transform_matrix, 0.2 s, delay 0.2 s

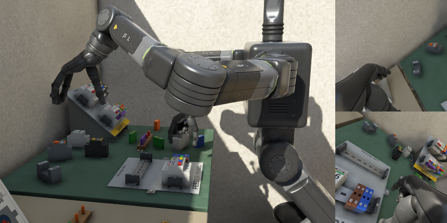R 283 -1 85, 0 0 -100, 99 -15 0, 48, tips 15 4 124, 15 91 126, 6 43 74, -10 40 66, -21 39 60. L 523 296 285, 0 0 -100, -100 0 0, 96, tips 15 12 123, 21 -106 124, 4 -106 125, -13 -107 122, -28 -104 102. Base. Camera 159 1099 458, 16 -96 -23, -99 -16 1
right matrix: 0.149 0.989 -0.001 0.283 0.989 -0.149 0.000 -0.001 0.000 -0.001 -1.000 0.085; gripper: 0.048; thumb: 0.015 0.004 0.124; index: 0.015 0.091 0.126; middle: 0.006 0.043 0.074; ring: -0.010 0.040 0.066; little: -0.021 0.039 0.060
left matrix: 0.001 -1.000 -0.001 0.523 -1.000 -0.001 -0.001 0.296 0.001 0.001 -1.000 0.285; gripper: 0.096; thumb: 0.015 0.012 0.123; index: 0.021 -0.106 0.124; middle: 0.004 -0.106 0.125; ring: -0.013 -0.107 0.122; little: -0.028 -0.104 0.102
base: 0.000 0.000 0.000

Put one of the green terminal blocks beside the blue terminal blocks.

right matrix: 0.415 0.910 -0.004 0.354 0.910 -0.415 0.002 -0.089 0.001 -0.005 -1.000 0.080; ring: -0.010 0.041 0.065
left matrix: 0.001 -1.000 -0.003 0.524 -1.000 -0.001 0.000 0.296 0.000 0.003 -1.000 0.284
